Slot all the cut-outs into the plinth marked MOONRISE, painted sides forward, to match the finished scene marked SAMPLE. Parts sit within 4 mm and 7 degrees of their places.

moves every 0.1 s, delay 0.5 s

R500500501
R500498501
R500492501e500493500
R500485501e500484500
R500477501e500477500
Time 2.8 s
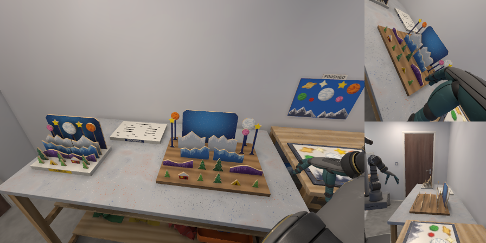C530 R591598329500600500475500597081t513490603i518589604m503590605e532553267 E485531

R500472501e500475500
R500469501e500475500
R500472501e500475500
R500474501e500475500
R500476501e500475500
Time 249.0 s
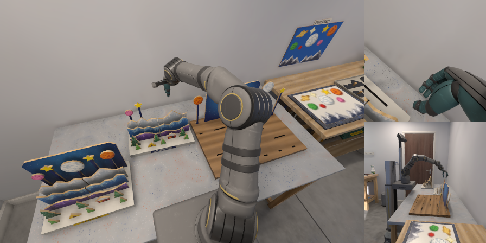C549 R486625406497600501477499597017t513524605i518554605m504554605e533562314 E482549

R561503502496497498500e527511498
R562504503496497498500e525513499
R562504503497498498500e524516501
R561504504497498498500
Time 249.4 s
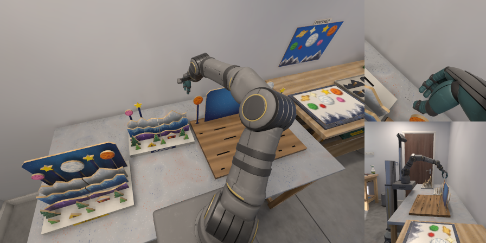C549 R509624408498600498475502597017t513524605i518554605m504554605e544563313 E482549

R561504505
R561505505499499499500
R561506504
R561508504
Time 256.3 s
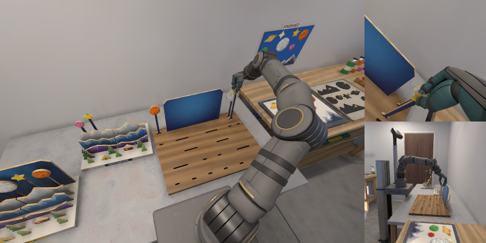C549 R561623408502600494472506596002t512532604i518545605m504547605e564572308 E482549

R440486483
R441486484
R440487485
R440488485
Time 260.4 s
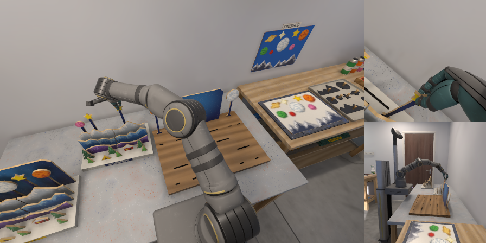C549 R426632389497600503479497598002t512532605i518546605m503547605e501576320 E482549

R501503500
R501505500
R501506500
R501506501
R501507501
R501506501
R501505500
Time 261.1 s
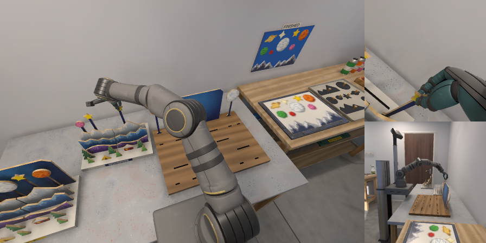C549 R426633389497600503479497598002t512532605i518546605m503547605e501576320 E482549

R500503500
hold
hold
hold
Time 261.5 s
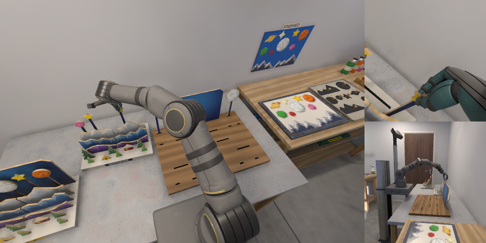C549 R426636389497600503479497598002t512532605i518546605m503547605e501577320 E482549

Rt502509497i500494498m500497499
Rt501503499i500498499m500499499
Rt500499500i500501500m500501500
Rt500499500i500501500m500502500
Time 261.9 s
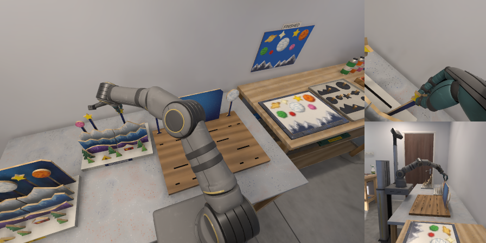C549 R426637389497600503479497598002t512532605i518546606m503547605e501577320 E482549

Rt500498500i500502500m500502500
Rt500498500i500502500m500503500
Rt500494500i500507500m500506500
Rm500505500
Rm500503500
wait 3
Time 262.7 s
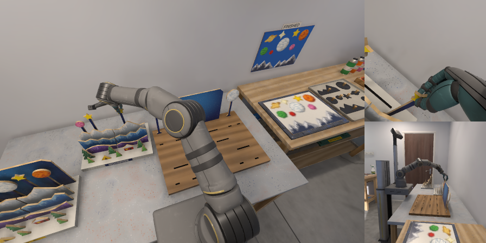C549 R426637389497600503479497598007t512529605i518548606m503550605e501577320 E482549

hold
hold
R501489500
R502480500
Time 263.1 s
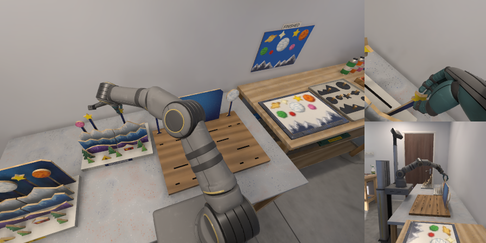C549 R426637389497600503479497598018t512524605i518554606m503554605e501577320 E482549

R507478502
R515484504
R530488509
R544490514
R555491517499499500500
R559492518499499499500e539485499
R561492519498499499500
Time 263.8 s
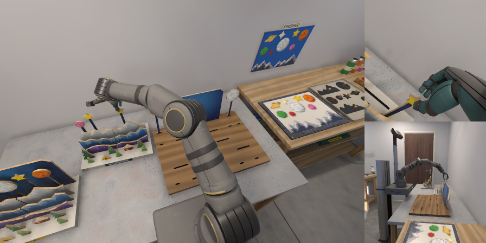C549 R427632389496600503479496598018t512524605i518554606m503554605e502575320 E482549

R561492519498499499500
R561492518498499499500
R561493517498499499500
R561493517497498499500
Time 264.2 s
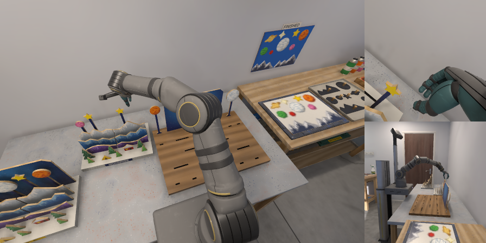C549 R440628393496600503479497598018t512524605i518554606m503554605e511569319 E482549

R561494517496497498500e533503501
R561496516496496498500e532507503
R561497516496496498500e530510503
R561498516496497498500e527511503
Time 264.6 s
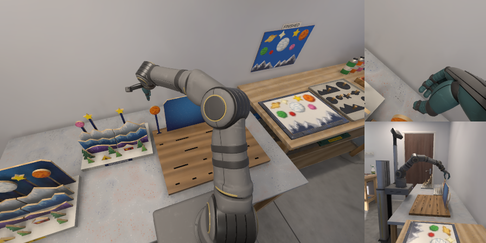C549 R463625400498600501477499597018t512524605i518554606m503554605e525565317 E482549

R561498516497498498500e525512504
R561499517497498499500
R561500517498498499500
R560501518
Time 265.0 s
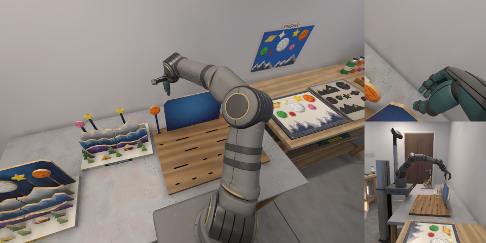C549 R486623406499600496474503596018t512524605i518554606m503554605e537565317 E482549

R560502518499500499500
R560504518
R557506517
R547507514
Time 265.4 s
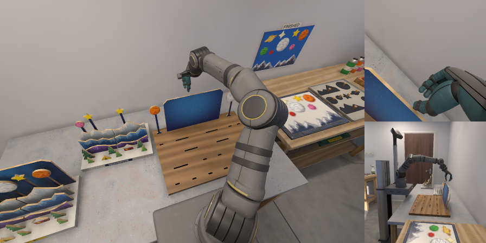C549 R509623411502600492470508595018t512524605i518554606m503554605e547570318 E482549

R535506510
R519503506
hold
R501500501
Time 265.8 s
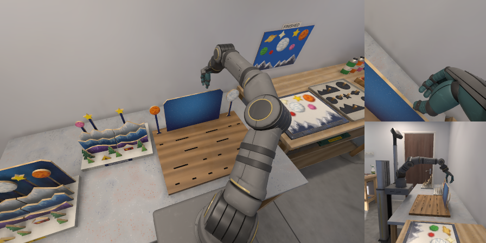C549 R531623418502600490470510595018t512524605i518554606m503554605e553577321 E482549

hold
hold
hold
hold
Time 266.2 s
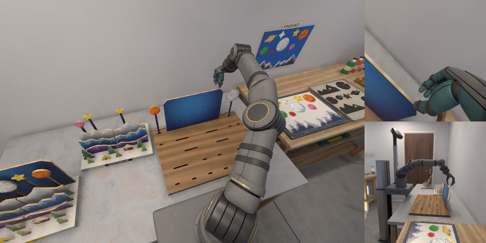C549 R546626422502600490470510595018t512524605i518554606m503554605e554584324 E482549

R499500499
R498500499
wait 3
B500499500
B499491500
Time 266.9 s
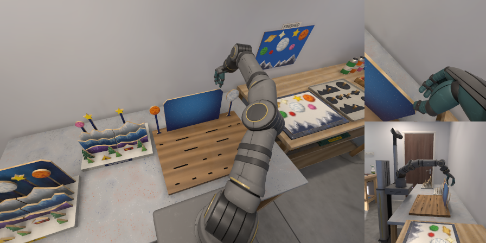C549 R546626422503600490470510595018t512524605i518554606m503554605e554584325 E482549

B499476499
B498462499
B498455499
B498459499
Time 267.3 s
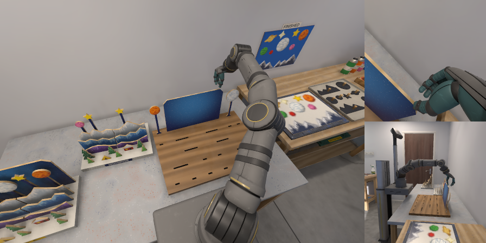C549 R546626422503600490470510595018t512524605i518554606m503554605e554584324 E482549

R499499500 B498472499
B499488500
hold
hold
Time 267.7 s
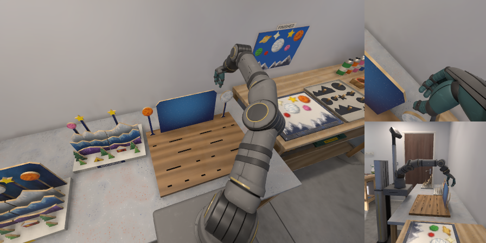C549 R546626422503600490470510595018t512524605i518554606m503554605e552584324 E482549

hold
hold
hold
hold
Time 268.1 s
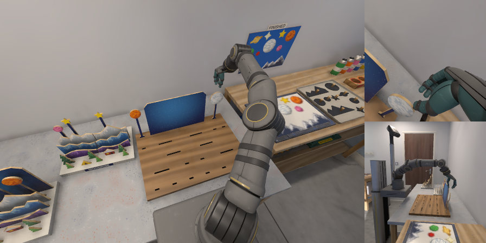C549 R545626422502600490470510595018t512524605i518554606m503554605e553584324 E482549

R501508500
R502518500
R503528499
R502531499
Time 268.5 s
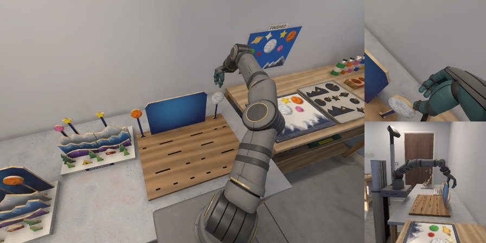C549 R546626422502600490470510595018t512524605i518554606m503554605e554584325 E482549

R501529498
R501525498
R501515498
hold
hold
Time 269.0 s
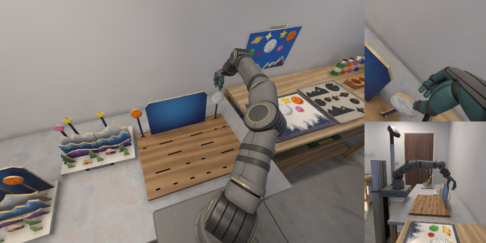C549 R546631422503600490470510595018t512524605i518554606m503554605e556585324 E482549

Rt501506499i500496499m500498500
Rt501508499i500494499m500495500
Ri500494500
Rt500504500m500495500
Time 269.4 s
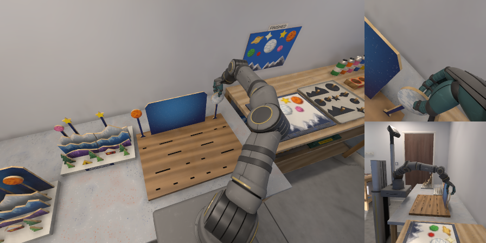C549 R547641421503600490470510595018t512524605i518554606m503554605e558586324 E482549

Rt500503500i500496500m500495500
Rt500498500i500494500m500495500
Rt500501500i500498500m501500500
Rt500507498i499497498m500500499
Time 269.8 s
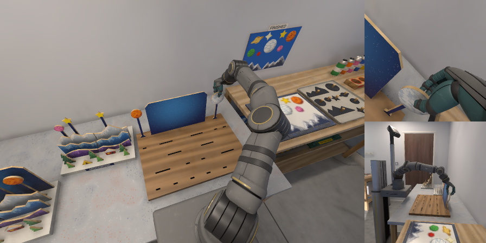C549 R547641421503600490470510595011t513528604i518551605m503552605e558586324 E482549

Rt501513496i499496497m500498498
Rt501513495i499494497
Ri500493497m500496498
Rt501511496i500492497
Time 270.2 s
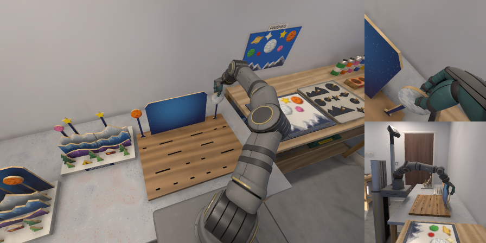C549 R547641421503600490470510595004t513530605i518547606m503547606e558586324 E482549

hold
hold
R500498501
R499492500
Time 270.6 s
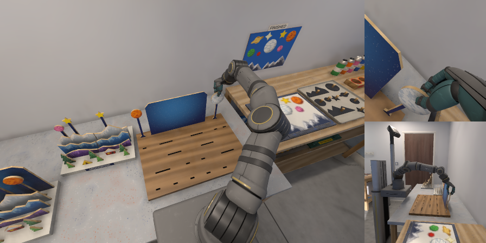C549 R547641421503600490470510595002t513533604i518547605m503547605e558586324 E482549

R499485501
R500481504501500500500
R500480509503501501500
R495479514505502501500
R488477517507503502500
R474479513506503502500
R461483506505503501500
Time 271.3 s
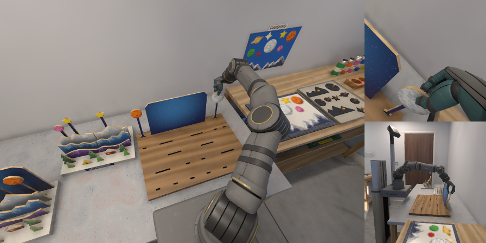C549 R547639421503600491470510595002t513533604i518547605m503547605e557586324 E482549

R449489498
R443493492e488483495
R441497488e486483494
R441499486
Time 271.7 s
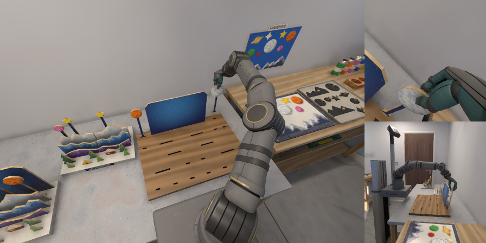C549 R545631426501600496472504596002t513533604i518546605m503547605e554586325 E482549

R441501484500500501500
R441502483
R441503484
R441503484
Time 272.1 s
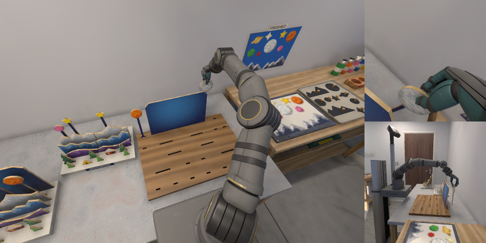C549 R528626427500600500474500597002t513533604i518546605m503547605e549580325 E482549

R441504484
R441504485e473499502
R441505486e472503504
R441505487e470507505
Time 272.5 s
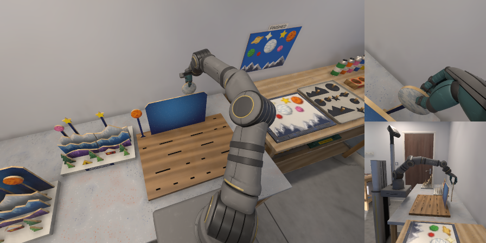C549 R506626421500600500474499597002t513533604i518546605m503547605e542574323 E482549

R441505487
R441503487
R444502487
R448501488
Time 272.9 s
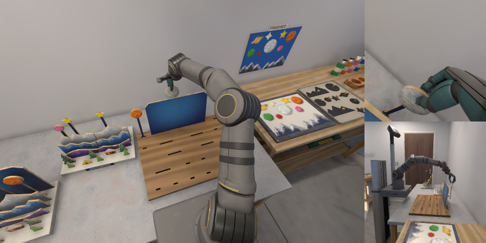C549 R483628416500600500474499597002t513533604i518546605m503547605e531571323 E482549

R459501491
R470500494
R484500497
hold
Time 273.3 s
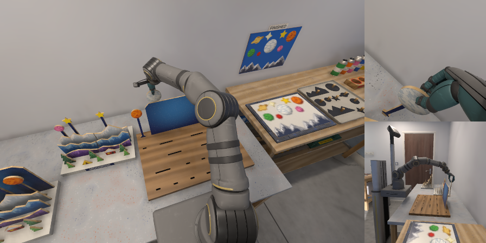C549 R461630411500600500474500597002t513533604i518546605m503547605e519574325 E482549

hold
hold
hold
hold
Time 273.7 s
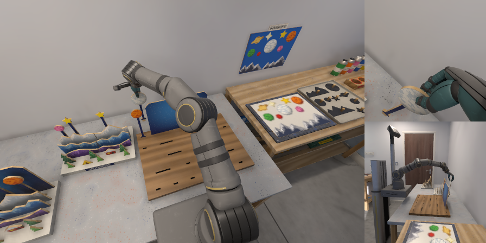C549 R445630407500600500474500597002t513533604i518546605m503547605e508579325 E482549

R502499500
hold
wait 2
B500501500
B500508500
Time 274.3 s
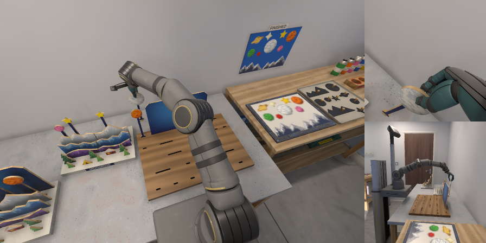C549 R443630407499600500474499597002t513533604i518546605m503547605e507580325 E482549

B500520500
B500535500
B500547500
R498500499 B500555500
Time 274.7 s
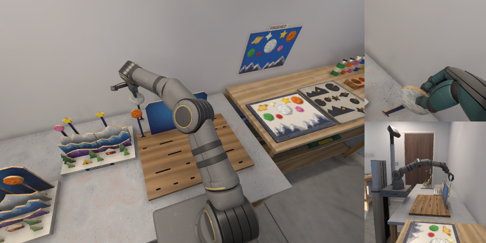C549 R443630407499600500474499597002t513533604i518546605m503547605e507580325 E482549

B500559500
B500560500
B500556500
B500548500
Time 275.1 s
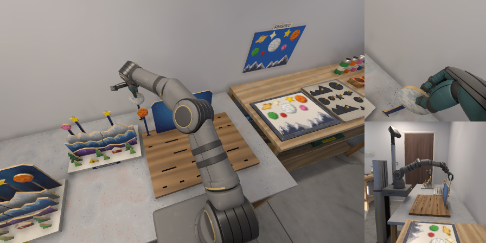C549 R443630407499600500474499597002t513533604i518546605m503547605e508580326 E482549

B500538500
B500525500
hold
hold
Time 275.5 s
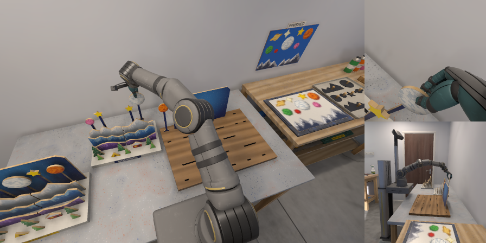C549 R443630407499600500474499597002t513533604i518546605m503547605e510580326 E482549

hold
hold
hold
hold
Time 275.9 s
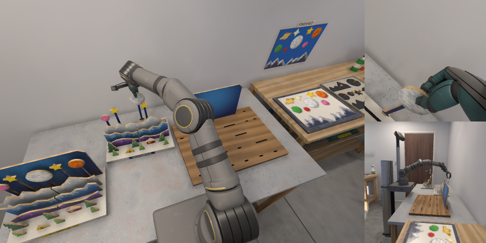C549 R444630407500600501474499597002t513533604i518546605m503547605e509580326 E482549

hold
R494497497
R486496494
R480496488
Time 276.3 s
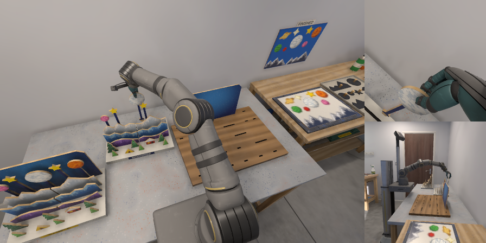C549 R443630407499600500474499597002t513533604i518546605m503547605e507580325 E482549

R481499483
R486503479
R493508479
R498511485
R501511492
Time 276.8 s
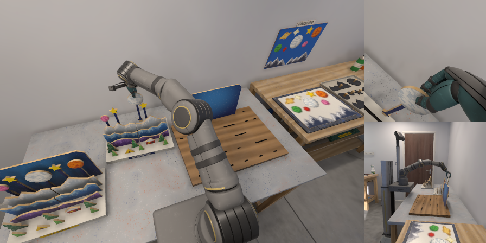C549 R441630406499600500474499597002t513533604i518546605m503547605e505580325 E482549

R501508497
hold
hold
hold
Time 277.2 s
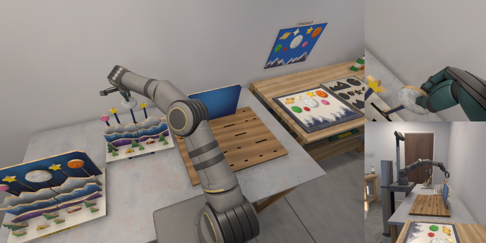C549 R435631399500600501474499597002t513533604i518546605m503547605e503578322 E482549

R502502494501501499500
R503504488502502499500
R503503489
hold
